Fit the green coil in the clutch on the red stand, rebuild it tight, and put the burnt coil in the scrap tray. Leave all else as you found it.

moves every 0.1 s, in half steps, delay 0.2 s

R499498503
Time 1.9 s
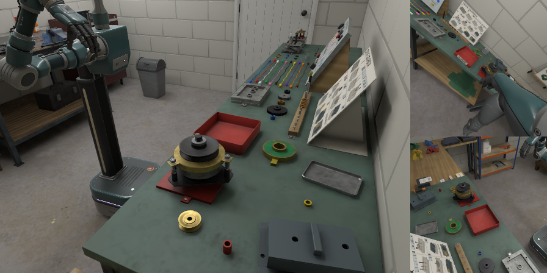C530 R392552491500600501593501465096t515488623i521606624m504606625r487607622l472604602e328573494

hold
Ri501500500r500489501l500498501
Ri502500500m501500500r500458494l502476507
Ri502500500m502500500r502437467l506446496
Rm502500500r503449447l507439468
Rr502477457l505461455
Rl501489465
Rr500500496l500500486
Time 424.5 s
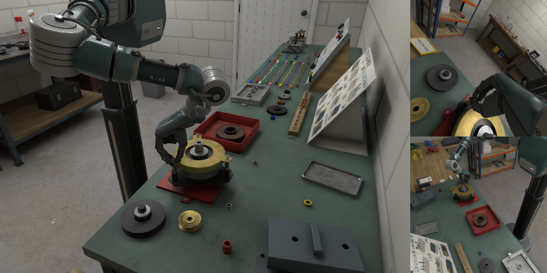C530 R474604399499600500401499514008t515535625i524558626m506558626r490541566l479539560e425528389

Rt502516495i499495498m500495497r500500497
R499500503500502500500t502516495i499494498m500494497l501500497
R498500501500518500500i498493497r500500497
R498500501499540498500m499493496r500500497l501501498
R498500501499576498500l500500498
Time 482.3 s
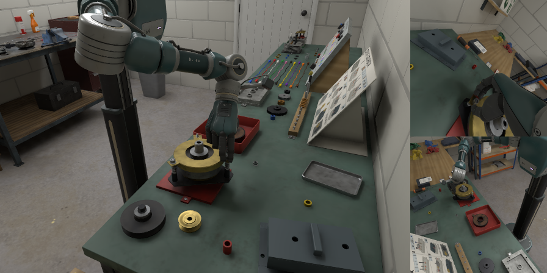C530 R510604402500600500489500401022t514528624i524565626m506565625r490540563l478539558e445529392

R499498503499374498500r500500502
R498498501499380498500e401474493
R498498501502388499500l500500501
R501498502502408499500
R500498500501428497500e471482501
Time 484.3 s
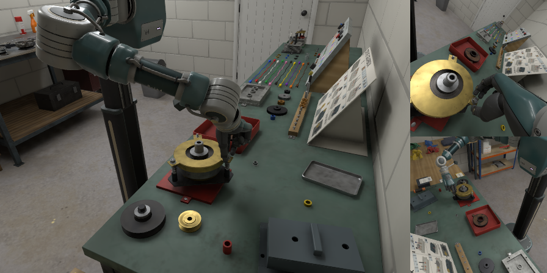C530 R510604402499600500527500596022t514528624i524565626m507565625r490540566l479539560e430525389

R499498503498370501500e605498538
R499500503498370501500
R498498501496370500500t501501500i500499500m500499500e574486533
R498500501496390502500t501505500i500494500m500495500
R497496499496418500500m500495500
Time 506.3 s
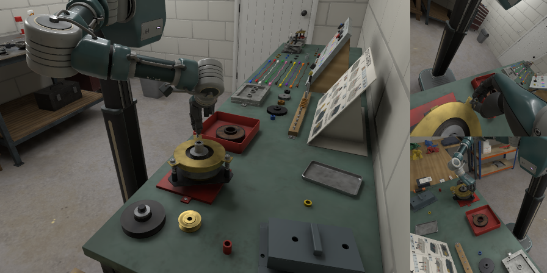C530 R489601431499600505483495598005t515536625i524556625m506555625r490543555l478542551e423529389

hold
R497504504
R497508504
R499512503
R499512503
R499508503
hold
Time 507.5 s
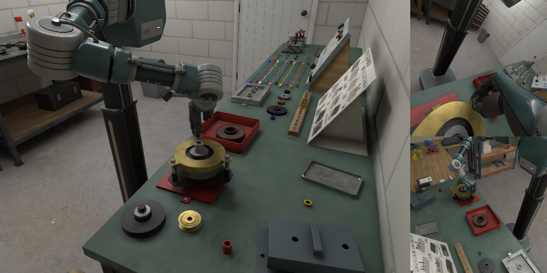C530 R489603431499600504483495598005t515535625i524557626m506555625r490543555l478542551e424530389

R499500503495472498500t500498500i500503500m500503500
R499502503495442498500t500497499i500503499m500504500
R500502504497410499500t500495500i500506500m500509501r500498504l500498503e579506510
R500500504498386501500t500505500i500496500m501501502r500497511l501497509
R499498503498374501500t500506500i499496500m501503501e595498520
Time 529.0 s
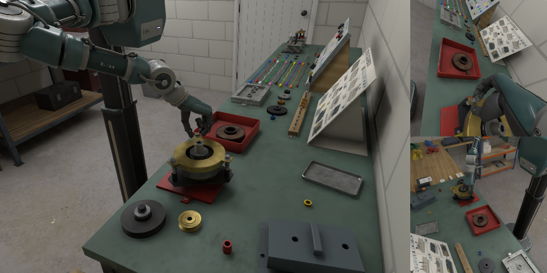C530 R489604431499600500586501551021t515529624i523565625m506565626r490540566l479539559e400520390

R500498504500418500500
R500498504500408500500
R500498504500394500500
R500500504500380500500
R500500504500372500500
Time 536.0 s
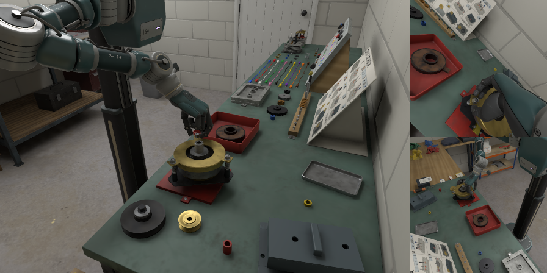C530 R488604432499600499599501486021t515528624i524564625m506565625r490541565l478540558e404525390

R501498502501436497500e491484500
R501498502501436497500
R501500502499438498500
R499500503500438500500
R497500504500436500500
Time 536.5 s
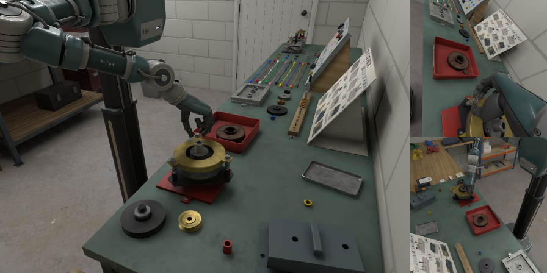C530 R489604431500600500591501542021t515528624i524564625m506565625r490541566l478539559e400521390

R499498503500426500500e536510496
R500498504500418500500
R501498506500408500500
R500498504500394500500
R500500504500380500500
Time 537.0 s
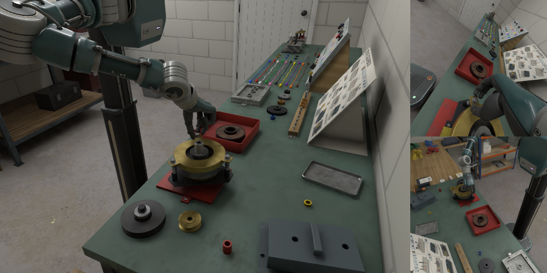C530 R489604431499600500550501587021t515528624i524564625m506565625r490541566l478539559e407521389

R500500504500372500500e615506504
R500500504500370500500
R499498503498370501500
R497500504498372501500e603500523
R497500504498372501500
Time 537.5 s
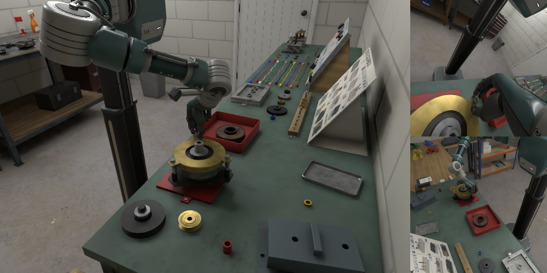C530 R489604432500600500450500587021t515528624i524564625m506565625r490541566l478539559e432523389

R499500503498370501500e587478528
R499500503497370499500
R500498500497380499500t500504500i500497500m500496500e556478524
R498500501498406501500t500505500i500496500m500495500
R498500501498438501500t500505500m500495500
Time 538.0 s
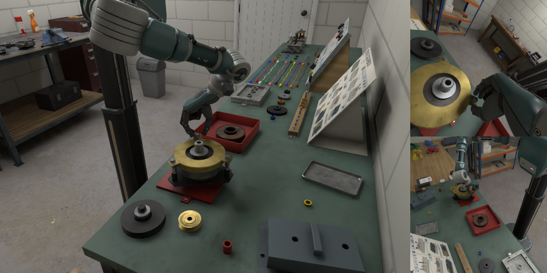C530 R489604432500600500400500494021t515529624i524564625m506565625r490541566l478539559e454521395

R499504503500470500500t500505500i500496500m500495500
R499506503499490498500t500504500i500496500m500495500
Rt500504500i500496500m500499500
Rt501500500i500496501
Rt500502499i499500500m500499499
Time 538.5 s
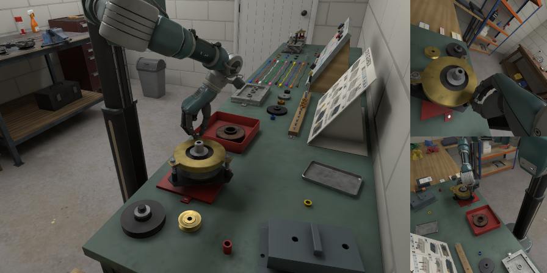C530 R489604432500600500409500457008t515535625i524558625m506558626r490541566l478539559e459520397

R499500503t501507498i499498499m500495498r500500499l501500499
Rt501513496i499496497m500493497r500500497l501500497
R499500503500514500500t501511497i499496498m500494498
R499500503500534500500r500500497
R499500503500570500500r500500497l500500498e480506490
R499500503500602500500i499496499l501500498
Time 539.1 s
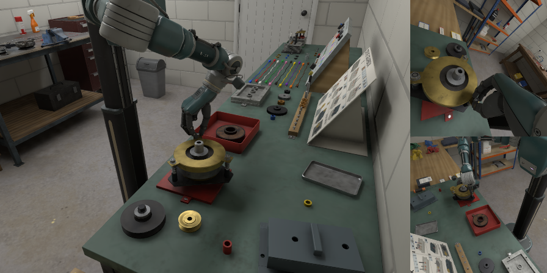C530 R489604432500600500408500460006t515537624i524557625m506558625r490541563l479540557e459520397

R499500503500622500500t501511496m499494497r500500497l501501498
R497500504500628500500t501512496i499494498m499492497r500500497l500501498e429512473
R497500504500628500500t502513496l500500498
R497500504500628500500t503513496r500501497l500500498e405502473
R497500504500628500500i498494498l500501498
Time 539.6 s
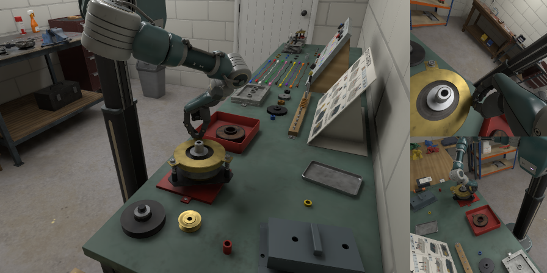C530 R489605431500600499409500542004t514537624i524557625m506557625r490540560l479540554e449523393

R497500504500628500500
R497500504499628498500e381494489
R498500505499628498500r499501499
R498500505500616500500
R498500505502598499500
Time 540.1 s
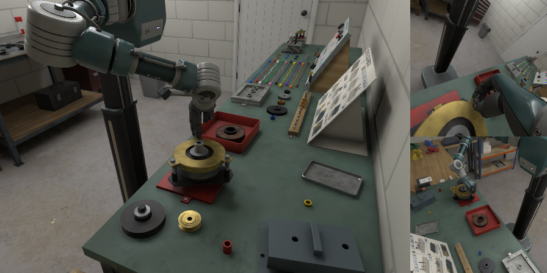C530 R489605431499600499497501600004t514537624i524557625m505556625r490541557l478541551e423523388

R500500504500586500500
R500500504500578500500
R500500504500570500500
R500500504500564500500
R500500504500562500500
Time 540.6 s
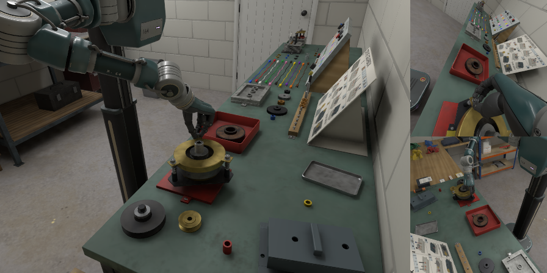C530 R488605431499600499573501568004t514537624i524556625m505556625r490542556l478541551e404521389

R500500504500562500500t503510497i499496499m501496498r500501499
R500500504500564500500t504512496i499496498m501495497
R500500504500566500500t504513496i499495498m500494497
R500500504500568500500
R500500504501576502500t505514495
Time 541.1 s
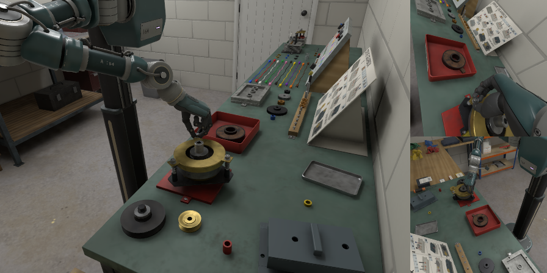C530 R488605431499600499598501521005t514537624i524556625m506557626r490543556l478541551e399522391

R502500504501590502500e560524491
R502500504500604500500
R502500504500618500500
R502500504501626502500e633556508
R503500501499630503500
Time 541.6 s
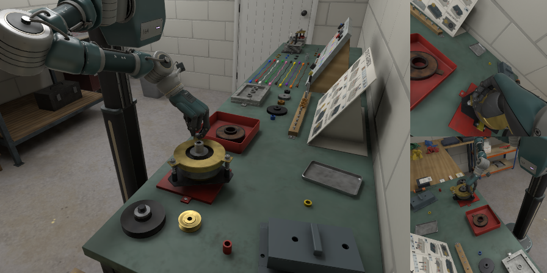C530 R489605432500600500588500453005t513537624i524556625m506557626r490543556l478541551e410528389

R501500502499624503500t504510497i499497499m500495498
R499500503498598501500t501503499i500499500m500499500e575544526
R499500503498566501500t501500500i500501500m500501500
R499498503501534502500t501499500i500502500m500501500e523504506
R499498503501512502500t501499500i500503500m500502500
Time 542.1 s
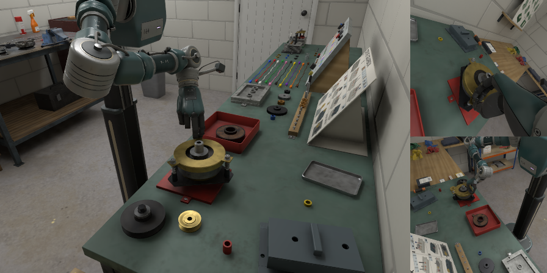C530 R489605432501600500506500400005t512536624i524556625m506558626r490543556l478541551e438542394

R498496501t501498500i500503500m500503500
R497494504498494501500t501494500i500507500m500506500r500499502l500499502
R499494503500478500500t502493500r500499504
R499498503500454500500t501496500r500497504l500498505
R498498501500420500500t501499500m501501500r500499505l500499503
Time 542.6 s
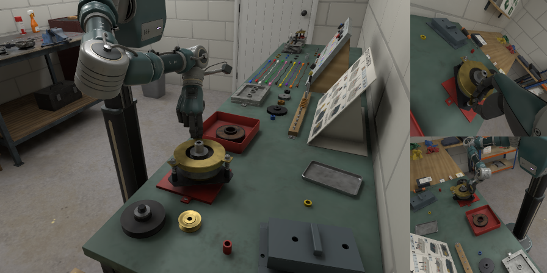C530 R489604432500600500493500400013t513533624i524560625m506562626r490542556l478541551e441543394

R496498502500392500500e404444471
R496498502500376500500r500500502l501500502
R497498504500372500500r500500502
R497498504499376498500r500500502
R497498504499384498500r500500502l500500502
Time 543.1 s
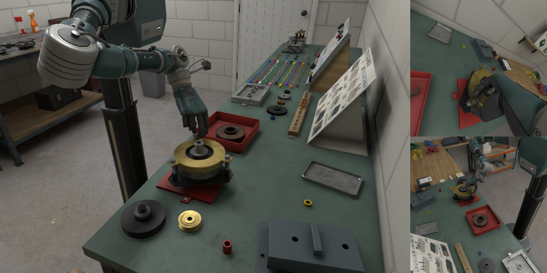C530 R489604432499600500559501420021t515529624i524565625m507565626r490540562l478539556e424533389

R498498501502400499500r500500502e418458509
R500498500502418499500r500500502l500500502
R503498501502430499500
R501500502502436499500
R501498502501438497500
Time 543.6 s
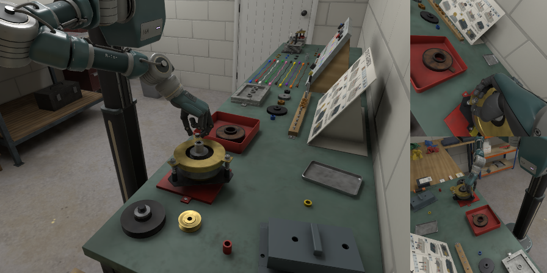C530 R488604432499600499600501499021t515529624i524565625m507565626r490540565l478539559e401522390

R500498500501438497500
R499500503500438500500
R499500503500438500500
R500500504500432500500
R500498504500422500500
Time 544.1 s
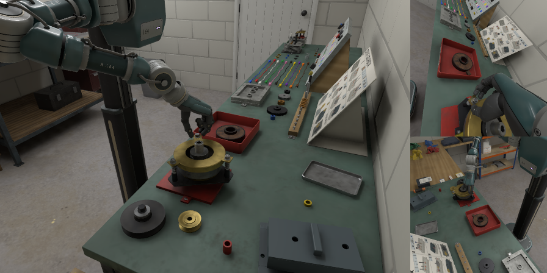C530 R489604431499600500586501551021t515529624i524565625m507565626r490540566l478539560e401521390

R500498504500414500500
R500498504500402500500
R500500504502386499500
R501500506502374499500
R500498504500370500500
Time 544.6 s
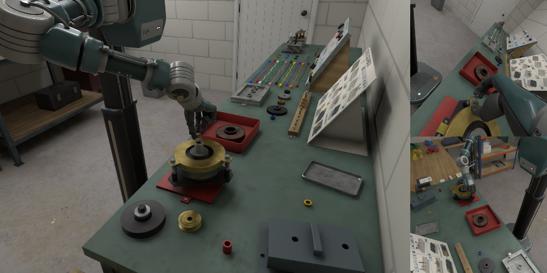C530 R489604431499600499534501594021t515529624i524565625m507565626r490540566l478539560e413521388

R500498504498370501500e612504514
R499500503498372501500
R499500503498372501500e599496525
R497500504497370499500e592486528
R497500504497370499500e578476527
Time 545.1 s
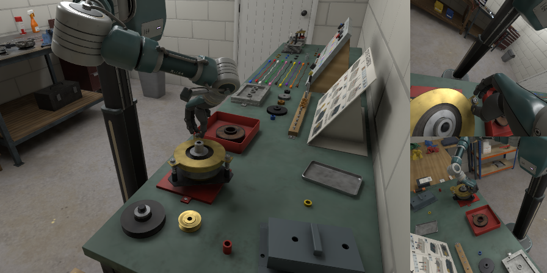C530 R489604432500600500433500574021t515529624i524565625m507565626r490540566l478539560e440524390

R498500501497372499500
R498500501498392501500e545482520
R501498502498420501500t500501500m500498500
R499502503500456500500t500505500i500497501m500494500
R499506503500482500500
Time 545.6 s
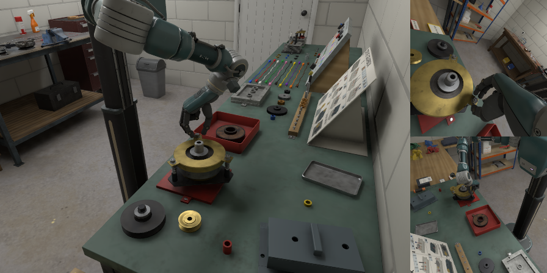C530 R489604432500600500403500477021t515529624i524565625m507565626r490540566l478539560e457520397

R498506501t500505500i500495500m500494500
Rt500504500i499493500m500494500
Rt500504500m500494500
Rt501500500i500494500m500499500
R502502504499500498500t501503499i500497499m500497499
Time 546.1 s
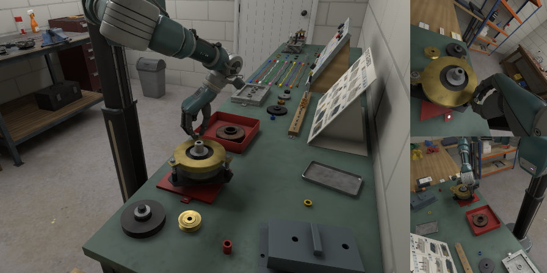C530 R489604432499600500409499458010t515534625i524560626m507557626r490540566l478539560e459519398

Rt501509497i499496498m499495497r500500499l501500499
Rt501514495i498494497m499493496r500500497l501500497
R502502504500508500500t502516495i498492497m499491496
R500502504500526500500r500500497l501500497
R499502503499552498500t502514495r500500497l501500498
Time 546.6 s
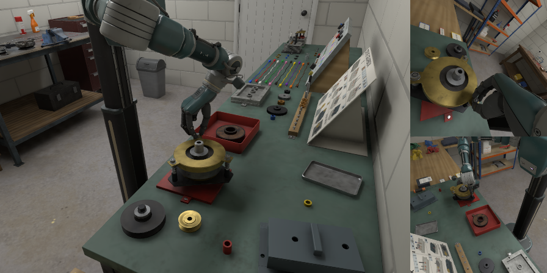C530 R489604432499600500410499457007t514535624i524557626m506557626r490540565l479539558e459519398

R499502503499586498500l501500498
R499502503499614498500r500500497l500500498e452516479
R499502503501628497500
R499502503499632498500r500501497l500500498e422508472
R501502502499632498500
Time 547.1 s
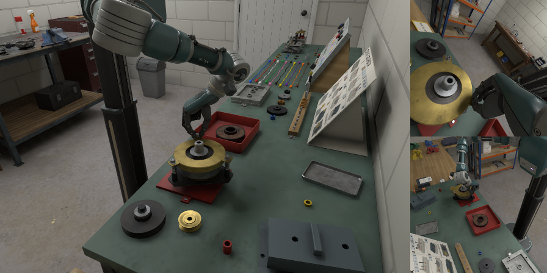C530 R489604432499600499400499509006t514536624i524557626m506557626r490540561l479539555e454522395

R501502502500632500500e401502475
R501502502499632498500r500501498l500501499
R498502501499632498500
R498502501499632498500t505515495i499494498l500501499e378492493
R498502501500626500500r499501499l500501499
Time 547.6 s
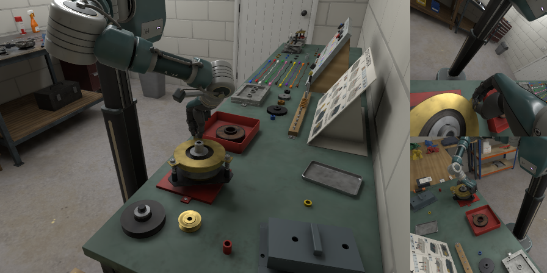C530 R489605432499600500463500593006t513535624i524555625m506557626r490541558l479540552e432523389

R499502503500610500500
R501502502500596500500
R500502500500586500500t507515496i499497499r500501499l500501500
R500502500500578500500
R500502500500570500500
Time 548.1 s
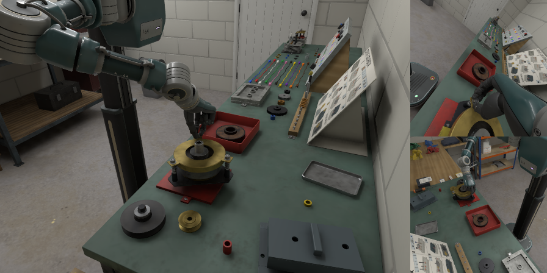C530 R489605432499600500557501582005t511536624i524553625m506557626r490542556l478541551e408521389

R501504502500566500500
R501504502500566500500t511514495m499489495
R498502505500568500500i498493497m499490495e483516506
R496502506500570500500
R497502508500572500500m500493497
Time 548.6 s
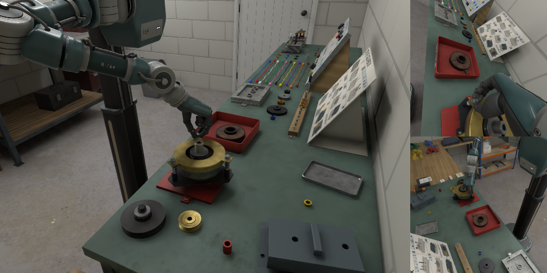C530 R489605431499600500593501536004t511537624i524555625m506556626r490543556l478542551e400522390

R499502507500578500500
R499502507500592500500t512514496
R501502506502608499500t502514496m500493497
R501502506502620499500
R501504506503626501500
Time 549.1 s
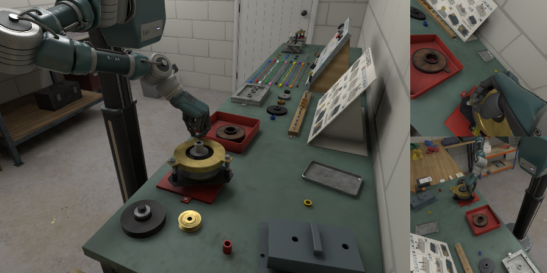C530 R489605431500600499596500473005t514536624i524556625m506556626r490543556l478542551e404527390

R501504506501630502500t508515495i499496498m499492496
R501504506501626502500
R499502507498602501500t513514496i499497499e587540527
R497504504501572502500e562496514
R496504502500538500500
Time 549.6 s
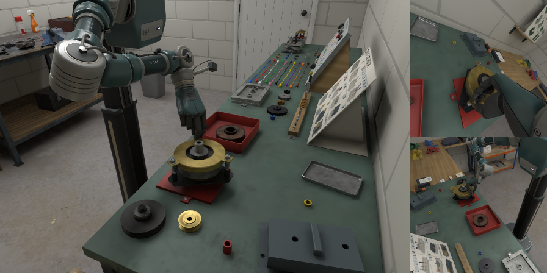C530 R489604432500600500524500403004t509537624i524553624m506557626r490543556l478542551e432544393

R496504502500516500500
Rt502512496i499499500m500488495
Rt498511496
hold
Rt499506498m499494498
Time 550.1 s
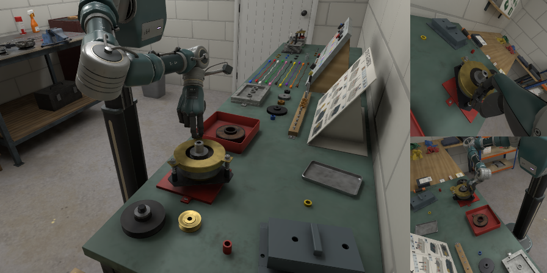C530 R490604432500600499492499400002t519538624i523552624m506558626r490543556l478542551e441544395

Rt501500500i500499500m499500500
Rt500499500i500501500m500501500
Rt501499500i500502500m500502500
Rt500498500i500503500m500503500
Rt500497500i500503500m500504501
Rt498491500i500510500m500509500r500498504l501498502
Rt497492500i500512500m500510500l500499503
Rm500509500r500498507l501498505
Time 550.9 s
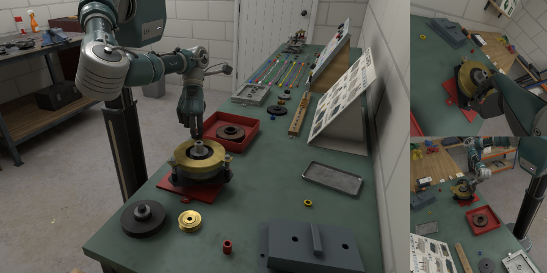C530 R489605432500600499492500400008t519535624i523556625m506560625r490543556l478542551e441544395

Rt498498500i500504500m500506500
Rr500499504l500500502
Ri500500501m500502501r500500502l500500502
Rt499500500i501500501m500500501r500500502
Rm501499501r500500502
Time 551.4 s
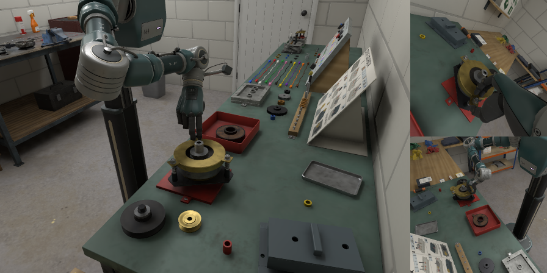C530 R489605432500600500491500400026t516527624i523567625m506570625r490540564l478540556e441544395

Rm501498500l500500502
R499498503500498500500
R498480501500488500500m500498500e488480490
R495460494500474500500l501499501e473460482
R485444474500450500500m499498500
R474446452500430500500
R462462432500418500500
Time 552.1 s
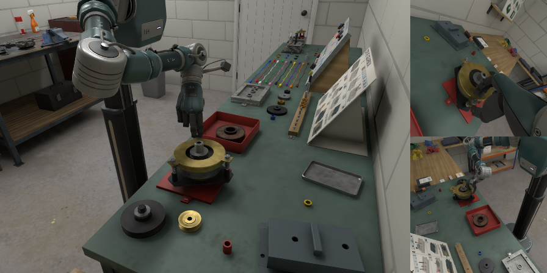C530 R489601431500600500500500400025t515527624i524567626m507568625r490540566l478540559e440540393

R452480421500416500500i499500500
R447492415500414500500
R443498416502412499500
R446500422501418497500
R454498433501432497500
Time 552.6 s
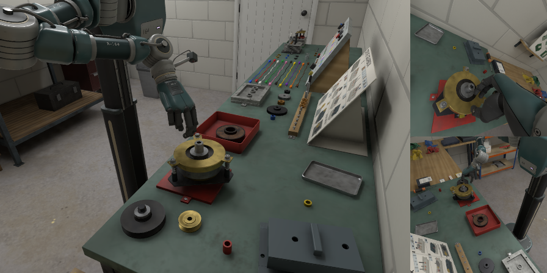C530 R480593414499600500561501421024t515527624i524567626m506566625r490540566l479539560e397522391

R464498444499442498500e438446542
R469500451499448498500e472440525
R471502454499452498500e495440513
R476500460499458498500e509448505
R479504466500464500500e511464499
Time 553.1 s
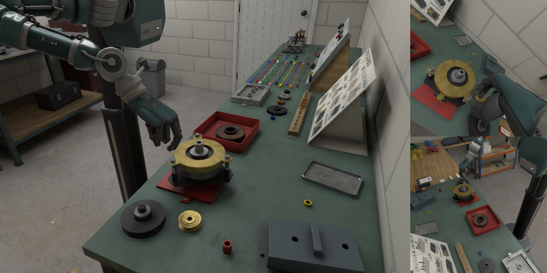C530 R468594398498600501595502469024t515527624i523567626m506566625r490540566l479539560e372508404

R482504469500466500500e510484497
R483506470500466500500
R481506471499464498500
R478516469500456500500
R474530461500442500500
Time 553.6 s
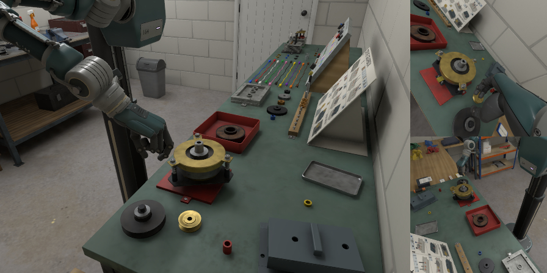C530 R463595388499600500600501500024t515527624i523567626m506566625r490540566l479539560e373501404

R472542456500432500500
R474560455499428498500
R474580457500426500500
R480582468500440500500
R488568479500458500500
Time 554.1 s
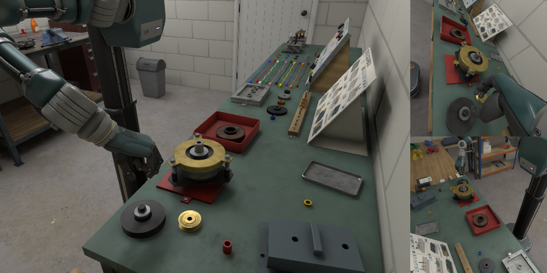C530 R456603377499600500588501547024t515527624i523567626m506566625r490540566l479539560e377512400

R491540491497478499500
hold
hold
hold
hold
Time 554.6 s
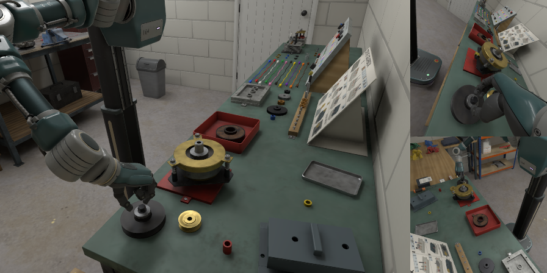C530 R453617372500600500568500573024t515527624i523567626m506566625r490540566l479539560e388521394

R501500502t500499500i501502500
Rt500488502i501516500m500508501r500500503
Rt499467500i500534497m500525500r499504520l501498509
Rt499451491i499549488m499550491r497536546l498514536
Rt499452483i497542485m498553484r497577539l493554543
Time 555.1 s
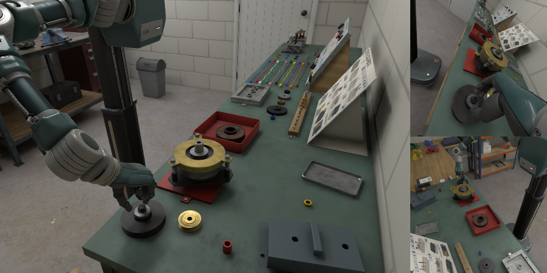C530 R453617372500600500568500573030t515524625i524571626m506568625r490540566l479539560e388521394

Rt499468483m498536485r497585515l490582516
Rt501485489i498514490m499516490r500557492l490570488
Rm500506495l498533482
Rt501498497r501506496l501510491
R499508503t501505504i500497503m500496504r501497504l503500501
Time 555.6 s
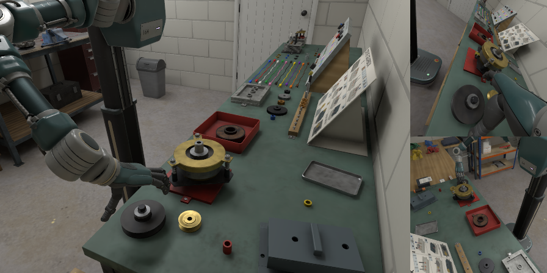C530 R453617372500600500569500573096t514466609i521625610m504627610r486625608l470613595e388521394

R499532503t500505504m500496504r500496504
R500552504t500504504i500496504m500495504r500495504l501496504
R502556504t500503503i500496504m500495504r500494504l501497503
R501546502500500500500i500496504m500495504
R499534503t500502502i500496504
